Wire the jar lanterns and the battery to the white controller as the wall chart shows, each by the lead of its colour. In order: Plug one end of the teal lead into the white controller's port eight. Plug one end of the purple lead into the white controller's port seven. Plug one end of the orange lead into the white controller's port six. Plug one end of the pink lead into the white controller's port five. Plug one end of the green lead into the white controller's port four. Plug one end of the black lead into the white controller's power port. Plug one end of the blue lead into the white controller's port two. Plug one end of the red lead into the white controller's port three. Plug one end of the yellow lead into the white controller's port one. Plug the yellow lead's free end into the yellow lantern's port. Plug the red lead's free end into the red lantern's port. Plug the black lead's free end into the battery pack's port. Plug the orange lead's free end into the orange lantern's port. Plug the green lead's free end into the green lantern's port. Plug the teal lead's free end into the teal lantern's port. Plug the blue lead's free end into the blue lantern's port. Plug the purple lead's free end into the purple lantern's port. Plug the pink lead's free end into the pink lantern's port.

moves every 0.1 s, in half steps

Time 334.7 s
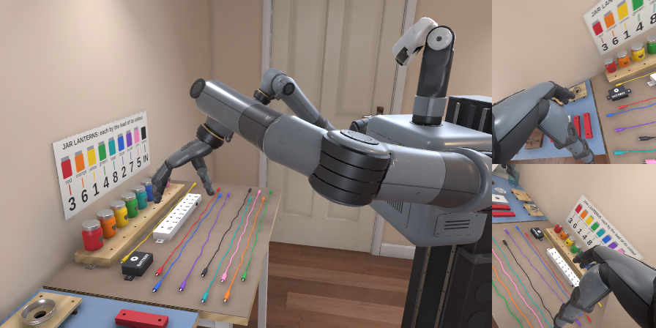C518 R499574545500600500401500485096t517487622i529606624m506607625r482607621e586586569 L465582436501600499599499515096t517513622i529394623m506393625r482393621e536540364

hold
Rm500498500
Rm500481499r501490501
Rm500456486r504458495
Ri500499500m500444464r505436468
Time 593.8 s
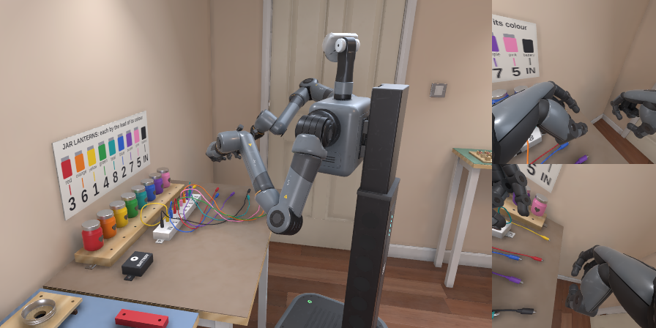C518 R496620629500600500416500554006t518531607i525562609m506544574r487540567e576547681 L476610597530570565587507452006t524474624i525433625m506469599r488467568e531628494

Lm500501494
L498500498498498500500m500500495
L481494479492492501500m500500495
L463490458485486504500m500500495
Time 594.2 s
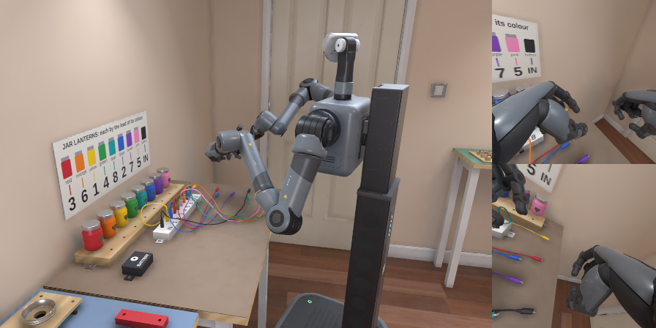C518 R496620629500600500416500554006t518531607i525562609m506544574r487540567e576547681 L475609595528572563589506454006t524474624i525433625m506470592r488467568e530628494

L450488438481480505500m500499495
L448490428477476505500m500499496
L450492422475476503500m500499496
L453496419475476503500m500499496
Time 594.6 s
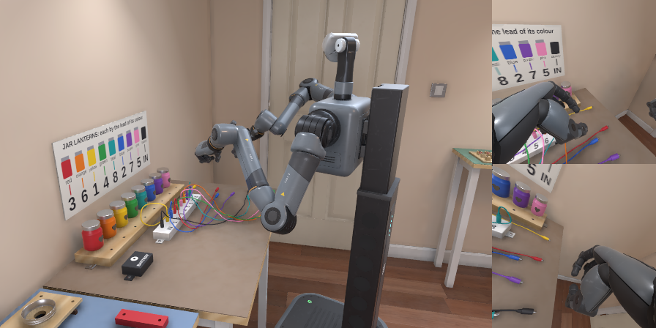C518 R496620629500600500416500554006t518531607i525562609m506544574r487540567e577547681 L464608580516582555595503468006t524474624i525433625m506469586r488467568e525624489

L455498417475476505500m500499496
R496500499 L459500415473476504500m500499496
R471506502 L464502414473476504500m500498496
R445514506 L464504412475476505500m500498496
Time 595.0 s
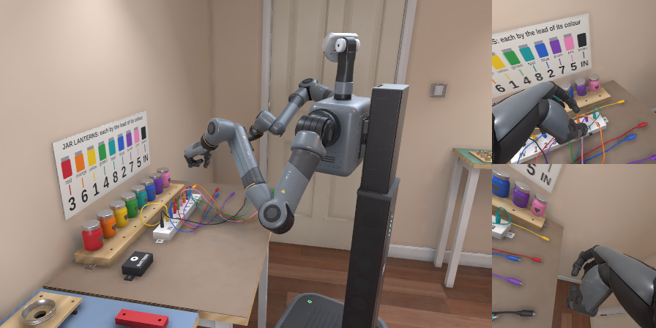C518 R494621629500600500416500554006t518531607i525562609m506544574r487540567e575547680 L455608561505592540599501485007t524474624i525433625m506468581r488467568e523620483

R422516509 L468506411475476505500m500498496
R408514511e447510474 L470506411473476504500m500498496
R404512511e440508465 L474504411475476505500m500498496
R404510511 L476504410475476505500m500499498
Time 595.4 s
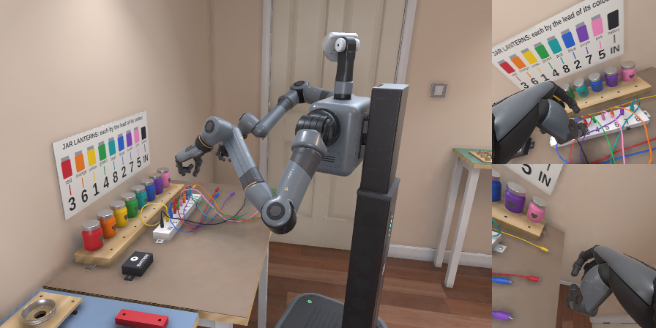C518 R475624631501600500416501554006t518531607i525562609m506544574r487540567e563550675 L448609540496597523600503503009t524474624i525433625m506465576r488467568e525615476

R404512511 L482504413475476505500
R404518511 L485504417477478505500
R408526511 L490502428479480503500
R414534510e449526448 L492502440484484502500
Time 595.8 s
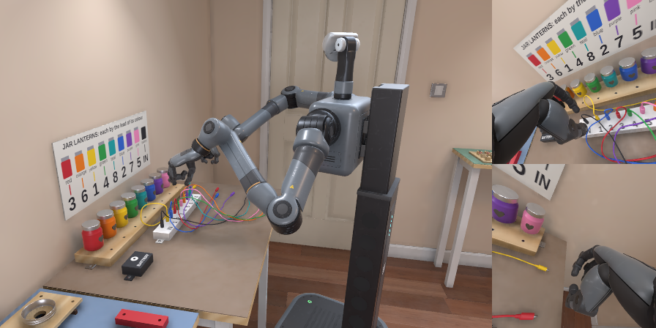C518 R454628633501600500416501554006t518531607i525562609m506544574r487540567e552556665 L444610522491599505598508519009t524474624i525433625m506465575r488467568e528612470

R430540508e454528451 L496502457488488502500
R447542505502500502500 L498500469492492503500
R469544504 L500498484494496501500
R485538504
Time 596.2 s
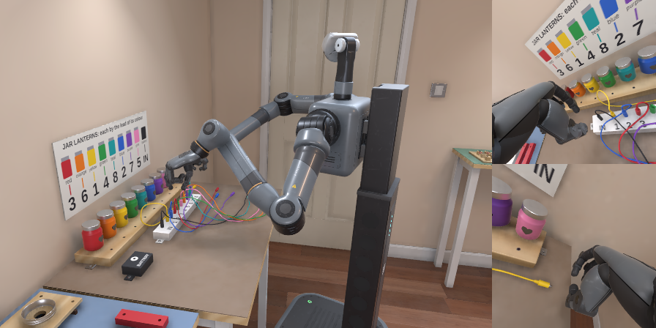C518 R442637634501600500416501554006t518531607i525562609m506544574r487540567e544562656 L444611514490599498596511524009t524474624i525433625m506465575r488467568e529611468

R495528503
R498516502
R500508500 L500500500
hold
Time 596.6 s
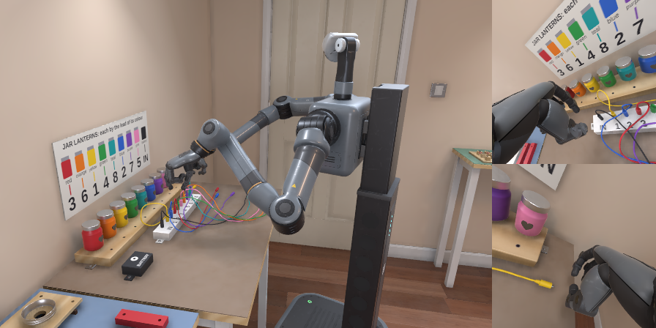C518 R442642635500600500416500555006t518531607i525562609m506544574r487540567e543565655 L444610514490599497596511524009t524474624i525433625m506465575r488467568e529611468

hold
hold
Re504512503
R500500498e511544506
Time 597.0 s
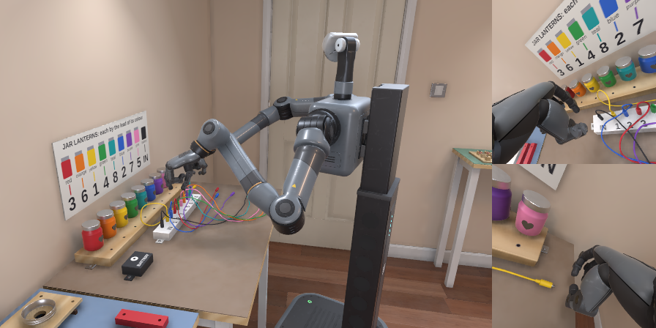C518 R442641635500600500416500554006t518531607i525562609m506544574r487540567e544566655 L444610514490599497596511524009t524474624i525433625m506465575r488467568e529611468

Re518568505
R500500500e518574499
R498498500e518574488
Re517572480
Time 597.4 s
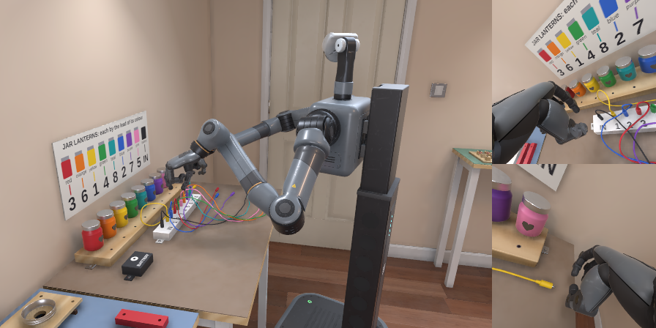C518 R441641634500600500416500554006t518531607i525562609m506544574r487540567e547581655 L444610515490599497596511524009t524474624i525433625m506465575r488467568e529611468

Re516570474
Re515568466
Re512562459
R500500500e510556455
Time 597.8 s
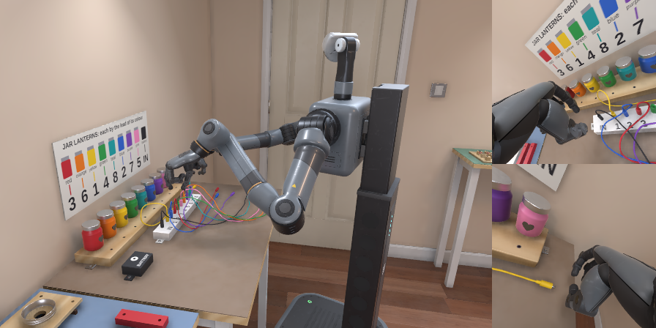C518 R442641635501600500416501555006t518531607i525562609m506544574r487540567e550596647 L444610514490599497596511524009t524474624i525433625m506465575r488467568e529611468

R500498498e509552449
Re506544442
R498498498502500502500e504538440
R500500500e503532438
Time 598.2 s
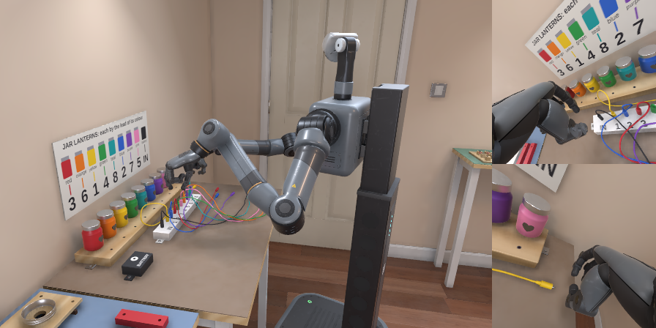C518 R442641634500600500416500555006t518531607i525562609m506544574r487540567e551605636 L444611514490599497596511524009t524474624i525433625m506465575r488467568e529611468

R500500500e501524436
Re498514443
hold
hold
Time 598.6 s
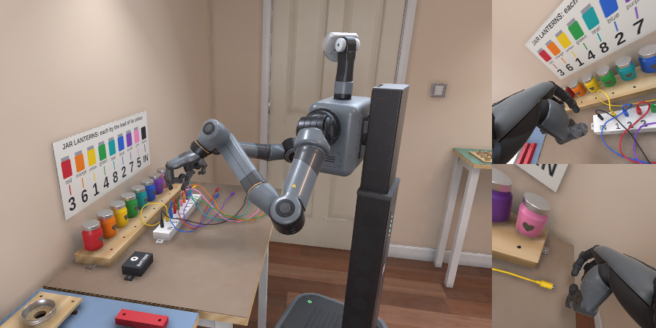C518 R442642634500600500416500555006t518531607i525562609m506544574r487540567e551609625 L443611514490599497596511524009t524474624i525433625m506465575r488467568e529611468

hold
R496516487500504500500
R493534475500508500500e494496497
R492542471500510500500e493494503
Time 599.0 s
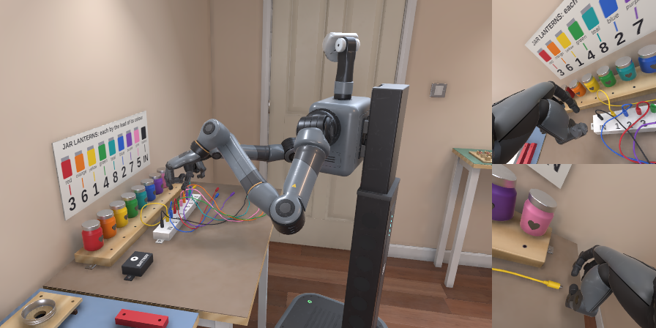C518 R441646631500600500418500558006t518531607i525562609m506544574r487540567e551608624 L444611514490599497596511524009t524474624i525433625m506465575r488467568e529611468

R493542477500510500500e492492503
R494536483500508500500e494490499
R497530492e496494499
R501522496500502502500e499498504
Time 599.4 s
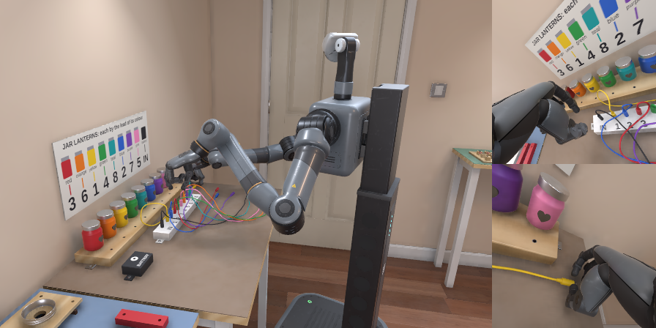C518 R440654628500600500421500562006t518531607i525562609m506544574r487540567e549607624 L444611514490599497596511524009t524474624i525433625m506465575r488467568e529611468

R500514498e501500506
hold
R500502502
hold
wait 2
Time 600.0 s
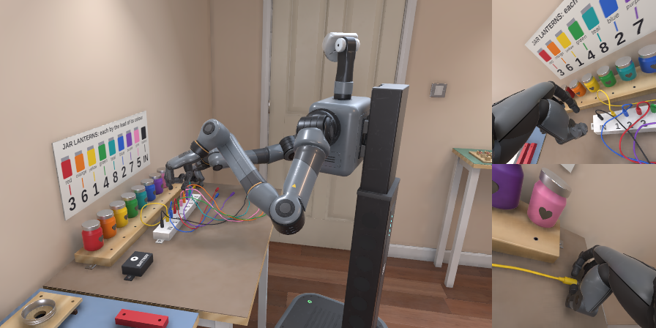C518 R440655628500600500422500562006t518531607i525562609m506544574r487540567e549606625 L444611514490599497596511524009t524474624i525433625m506465575r488467568e529611468

R502502500
R502504500e499498510
R500504500e496494512
R500504500e497496510
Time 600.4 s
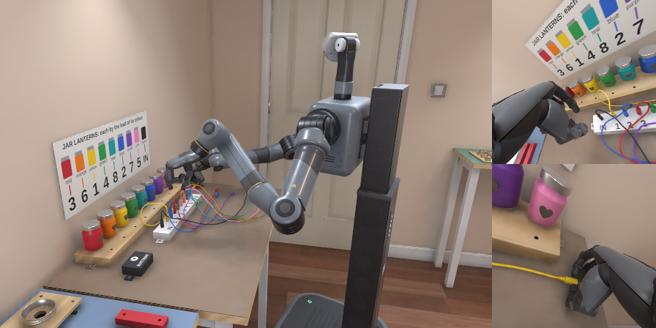C518 R440656628499600500422499562006t518531607i525562609m506544574r487540567e549606627 L444610514490599497596511524009t524474624i525433625m506465575r488467568e529611468

R500506500e497496508
R500506500e497496508
R500500500e500502498
hold
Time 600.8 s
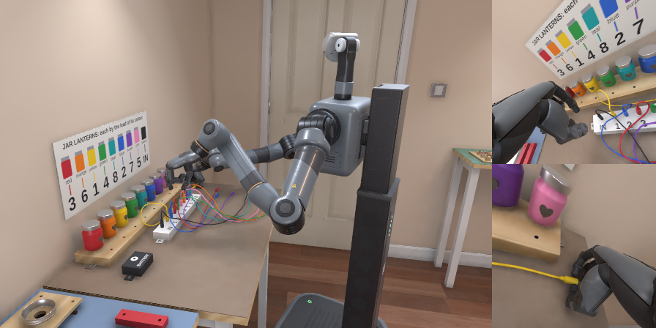C518 R440656628499600500422499562006t517531607i525562609m506544574r487540567e549606628 L444611514490599497596511524009t524474624i525433625m506465575r488467568e529611468

hold
hold
R502500500
hold
Rt500504500i500496500
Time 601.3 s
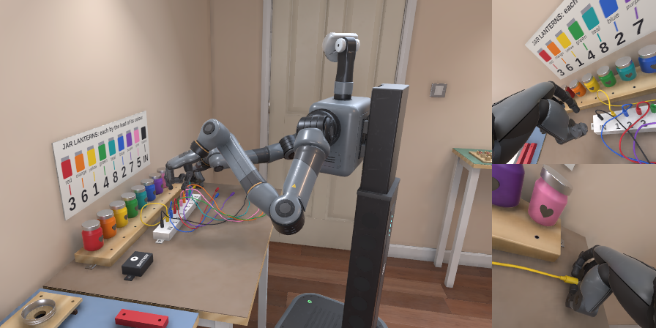C518 R440656628499600500422499562006t517531607i525562609m506544574r487540567e549606627 L444611514490599497596511524009t524474624i525433625m506465575r488467568e529611468

R500502500t500505500i500495500
R500504500
R500504500t500500501i500495500e497494506
Rt500499499i500499499r500500499
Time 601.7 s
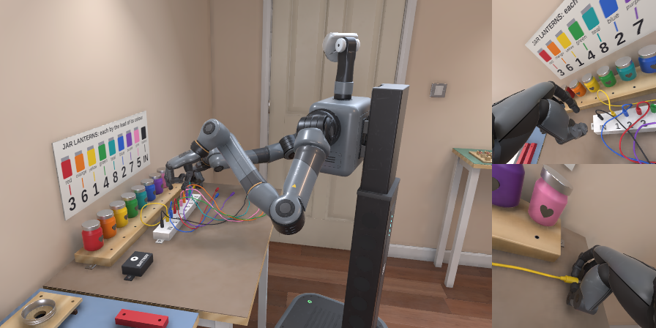C518 R440656628499600500421499562000t517534607i525558609m506544574r487540567e549606628 L444610514490599497596511524009t524474624i525433625m506465575r488467568e529611468

Rt501502499i500497498m500500497r500500497
Rt501503498
Rt501504499i500496499m500500497r500500497
Rm500500497r500500497
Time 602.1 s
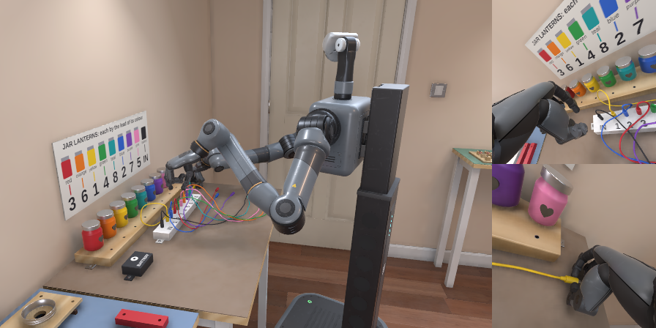C518 R440656628499600500422499562000t517534607i525557608m506544572r487540564e549605628 L444611514490599497596511524009t524474624i525433625m506465575r488467568e529611467

Rm500500497r500500497
hold
Rt501504499m500500497r500500497
hold
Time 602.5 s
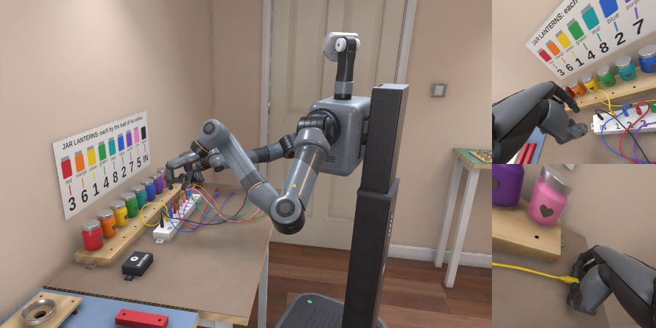C518 R440656628499600500422499562000t517534607i525557608m506544568r487540560e549605628 L444611514490599497596511524009t524474624i525433625m506465575r488467568e529610467

R502500500t501506498i500495498m500500497r500500497 L499498506502502500500
R502484500t501507498i500493497m500500497r500501498 L496494526508508499500
R504464499t501507497m500500497r500501498 L495490548514514498500
R509442491t501508497m500501498 L498488568519518497500
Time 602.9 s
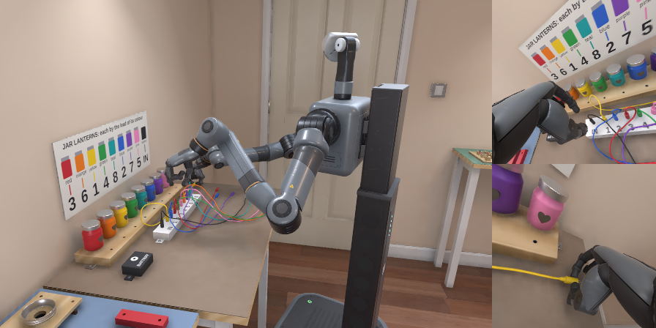C518 R440651627499600500422499562000t517535607i525556609m506544564r487541558e550605629 L443609522491599505598508518009t524474624i525433625m506465575r488467568e527612470

R518434484498502500500i499493496r500501499e507498525 L503486581523522495500
R532432476494504501500e512498542 L510488586525526495500
R540438471487504504500r500501499e519502551 L514490589527526496500
R545452468479508509500e529506551 L520492590527526496500
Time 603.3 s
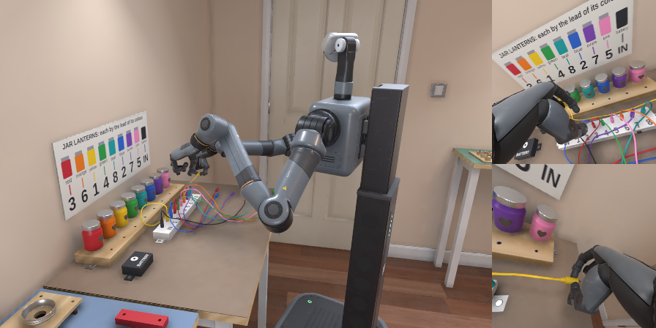C518 R447637622496600494423501564000t516535607i525556609m506545564r486542557e552606637 L445607541497597525600503501009t524474624i525433625m506465575r488467568e522615477

R547464468470510512500e536512546 L522496588527526496500
R547472466468510512500e540526528 L526500587527526496500
R549478467468512512500e545538510 L528502585527524496500
R549482465468512512500 L530506585527524496500
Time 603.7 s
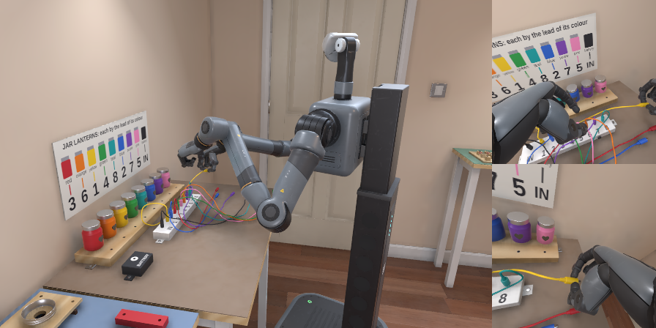C518 R457631614485595472429509569000t516535607i525556609m506545564r486542556e561611644 L451607561506590543598501482009t524474624i525433625m506465575r488467568e522619484

R551486465470512512500 L533508583527526496500
R551490465470512512500 L537512582527526496500
R554492463468512514500 L539516580527526496500
R552496463470512514500 L542522575525524495500
